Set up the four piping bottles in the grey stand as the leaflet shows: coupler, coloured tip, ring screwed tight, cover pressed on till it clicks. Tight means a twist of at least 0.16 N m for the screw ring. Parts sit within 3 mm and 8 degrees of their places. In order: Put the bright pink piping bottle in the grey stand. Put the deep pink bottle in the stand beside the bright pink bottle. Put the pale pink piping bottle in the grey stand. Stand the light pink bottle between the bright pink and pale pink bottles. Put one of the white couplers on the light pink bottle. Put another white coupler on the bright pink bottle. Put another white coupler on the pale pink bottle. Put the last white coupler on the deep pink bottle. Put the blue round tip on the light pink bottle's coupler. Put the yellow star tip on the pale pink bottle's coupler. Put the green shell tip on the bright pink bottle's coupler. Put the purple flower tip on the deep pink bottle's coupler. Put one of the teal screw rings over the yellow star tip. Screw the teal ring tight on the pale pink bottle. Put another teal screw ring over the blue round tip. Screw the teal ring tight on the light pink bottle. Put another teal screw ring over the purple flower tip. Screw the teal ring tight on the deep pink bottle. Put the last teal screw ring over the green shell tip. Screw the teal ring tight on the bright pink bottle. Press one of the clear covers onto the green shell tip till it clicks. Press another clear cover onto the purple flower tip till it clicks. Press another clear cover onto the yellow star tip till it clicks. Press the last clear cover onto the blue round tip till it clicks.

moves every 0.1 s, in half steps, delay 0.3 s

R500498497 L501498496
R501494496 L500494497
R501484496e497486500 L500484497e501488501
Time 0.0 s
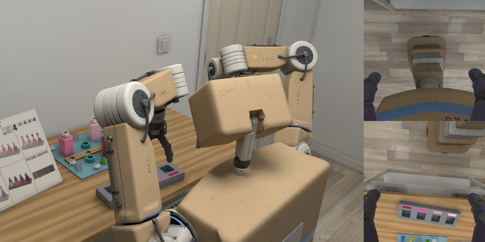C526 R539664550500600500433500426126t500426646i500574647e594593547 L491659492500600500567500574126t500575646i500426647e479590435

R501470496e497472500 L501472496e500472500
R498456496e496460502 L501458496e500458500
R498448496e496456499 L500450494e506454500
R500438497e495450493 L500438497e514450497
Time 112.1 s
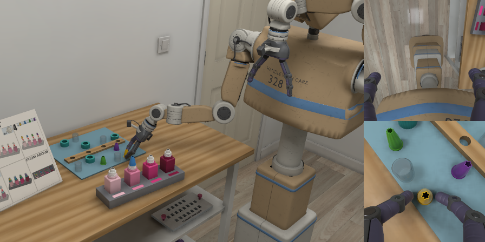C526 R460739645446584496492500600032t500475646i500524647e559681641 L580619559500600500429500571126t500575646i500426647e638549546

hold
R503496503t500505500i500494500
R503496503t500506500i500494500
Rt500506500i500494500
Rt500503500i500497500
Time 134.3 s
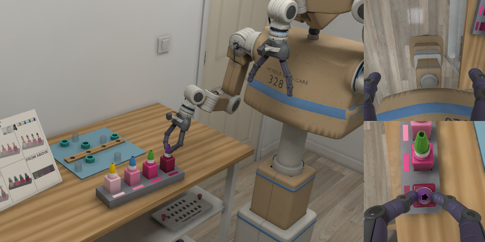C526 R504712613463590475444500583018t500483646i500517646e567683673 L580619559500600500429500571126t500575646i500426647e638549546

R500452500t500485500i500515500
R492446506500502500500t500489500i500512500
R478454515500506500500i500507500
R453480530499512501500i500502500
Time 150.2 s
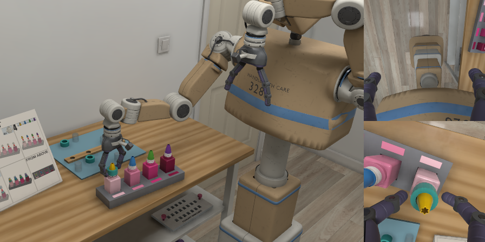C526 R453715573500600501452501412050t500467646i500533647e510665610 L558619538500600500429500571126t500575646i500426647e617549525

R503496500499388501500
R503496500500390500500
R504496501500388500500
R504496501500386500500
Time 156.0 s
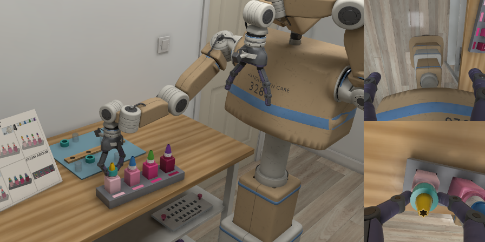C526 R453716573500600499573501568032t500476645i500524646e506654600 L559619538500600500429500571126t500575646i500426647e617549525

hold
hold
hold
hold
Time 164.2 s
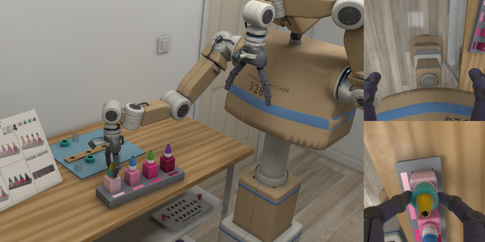C526 R453716573500600500462500592031t500476646i500524646e509663608 L559619538500600500429500571126t500575646i500426647e617549525

R504496501501610501500
R504494501500592500500
R504494501500570500500
R504494501501558501500
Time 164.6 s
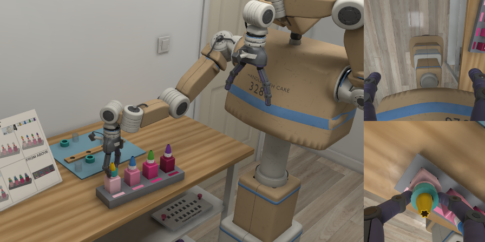C526 R453716573500600500540500592031t500476646i500524646e507659605 L559619538500600500429500571126t500575646i500426647e617549525

R504494501501556501500
R504496501500556500500
R504494501500556500500
R504494501501556501500
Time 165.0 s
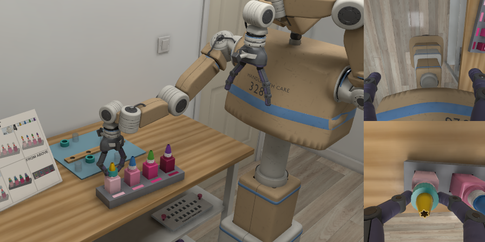C526 R453716573500600500579500561031t500476646i500524646e506655600 L559619538500600500429500571126t500575646i500426647e617549525

R504494501501552501500
R504494501500536500500
R504496501500486500500
hold
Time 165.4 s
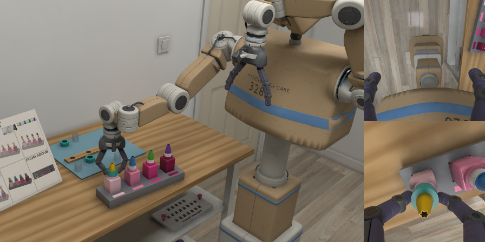C526 R453716573500600500597500526031t500477646i500524646e506651597 L559619538500600500429500571126t500575646i500426647e617549525

hold
hold
hold
R506494503500502500500t500516494i500476491
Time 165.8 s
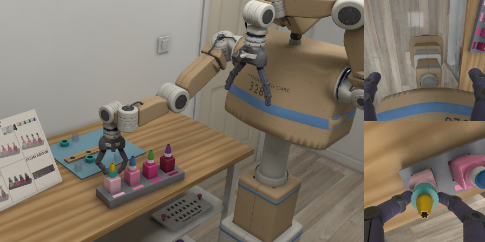C526 R453716573500600500596500527031t500476646i500524646e506650596 L559619538500600500429500571126t500575646i500426647e617549525

R506494503500506500500t500503499i500495499
R504494501499508501500t500498500i500502500
R504496501499500501500t500497500i500504500
R504496501501462501500t500493500i500507500e502522518
R503494503500420503500t500491500i500508500
R506490505498396514500t500494500i500505500e515564557
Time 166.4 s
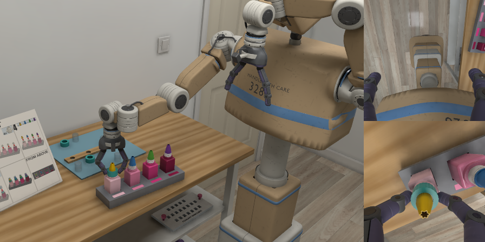C526 R453716573500600500597500524034t500475646i500526647e505650596 L559619538500600500429500571126t500575646i500426647e617549525

R509482505490392526500e529580578
R513480504490390534500
R512478505495392538500
R509478502501394544500
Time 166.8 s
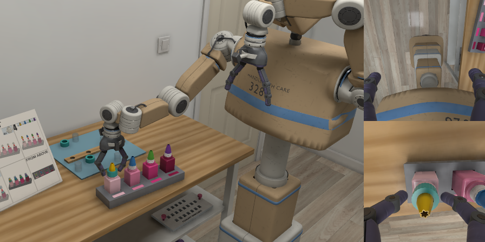C526 R453716573496600499577504564050t500466646i500533647e507658603 L559619538500600500429500571126t500575646i500426647e617549525

R509480502505396548500
R507480501511398553500
R506478503514406553500
R502466507510442536500
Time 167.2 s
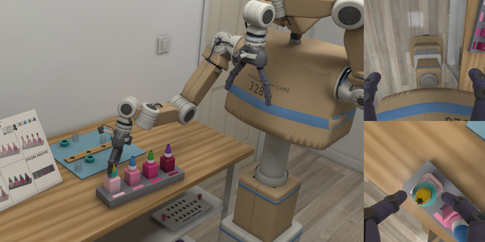C526 R454712573476596485507518598051t500466646i500533647e516672617 L559619538500600500429500571126t500575646i500426647e617549525

R498454514505480515500
R484450532502510504500
R473458554499526501500
R465486571499532501500
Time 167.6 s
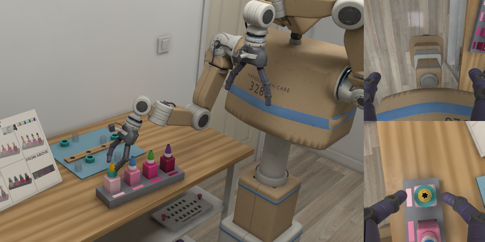C526 R454707574459587472446502584051t500466646i500533647e529679622 L559619538500600500429500571126t500575646i500426647e617549525

R461516578499534501500
R460538582500536503500
R458546581500536503500
R460552580500534503500
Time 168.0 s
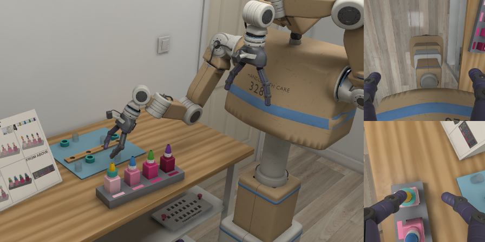C526 R449700584454586478457500590051t500466646i500533647e522678631 L558619538500600500429500571126t500575646i500426647e617549525

R458554581500536503500
R460554582500536503500
R461552578502534504500
R461552578502536504500
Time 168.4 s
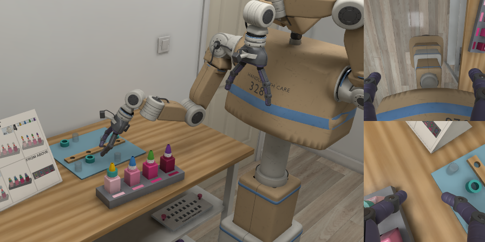C526 R440709600449585489480501598051t500466646i500533647e526679629 L559619538500600500429500571126t500575646i500426647e617549525

R461552578502536504500e477490493
R463546570502532504500
R469540558502526504500
R479532543500520503500
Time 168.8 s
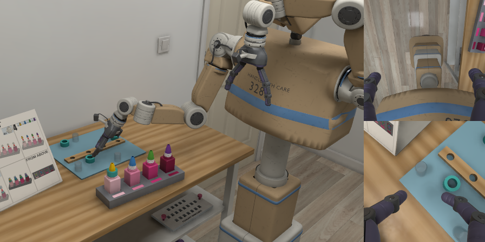C526 R431721617447585502505501600051t500466646i500533647e526679623 L559619538500600500429500571126t500575646i500426647e617549525

R490522526501512501500
R498510511
hold
R503496500499500501500
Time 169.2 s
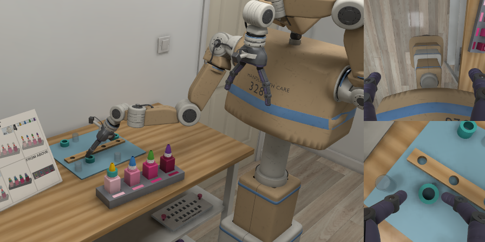C526 R424731630447584512524501597051t500466646i500533647e521676623 L558619538500600500429500571126t500575646i500426647e617549525

hold
hold
hold
hold
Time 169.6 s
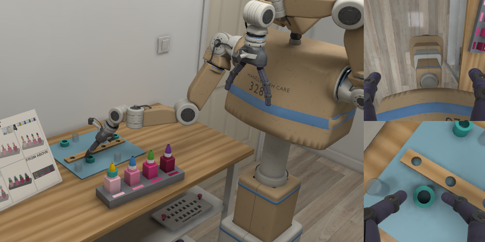C526 R423732632447584514526500597051t500466646i500533647e520676623 L559619538500600500429500571126t500575646i500426647e617549525

R501496499
R501498499
hold
hold
hold
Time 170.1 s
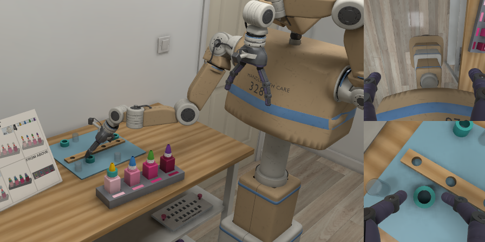C526 R423732632447584514526501597051t500466646i500533647e520676623 L559619538500600500429500571126t500575646i500426647e617549525

L506496500
R503498500e494488500 L506488500e497490503
Re494476500 L504478501e499480504
Re493466499 L503470500e497470503
R504496501e493462499 L503466500e497466503
Re492462500 L506466500e497466503
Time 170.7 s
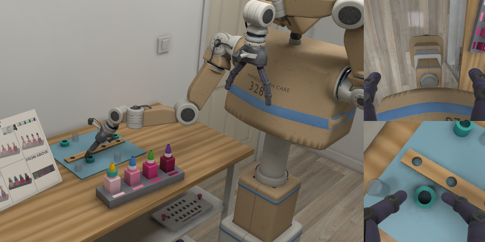C526 R423733632447584514526501597051t500466646i500533647e520675623 L559619538500600500429500571126t500575646i500426647e617548525

Re492466500 L506468500e499470504
Re492474500 L504476501e499478504
R503494500 L504486501
R503494500
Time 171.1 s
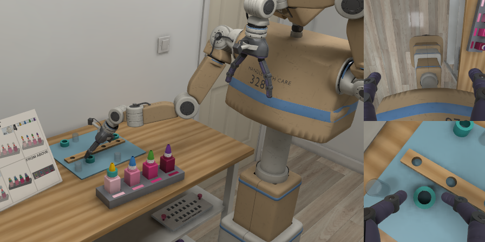C526 R423733632447584514526500596051t500466646i500533647e519668623 L559612538500600500429500571126t500575646i500426647e618541525

hold
hold
hold
R503512500t500501500i500499500
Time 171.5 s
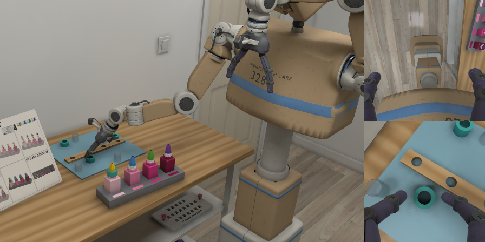C526 R423733632447584514526501597051t500466646i500533647e518665623 L559609538500600500429500571126t500575646i500426647e618538526

R503528500
R504532501
R503524500503500500500
R504512501
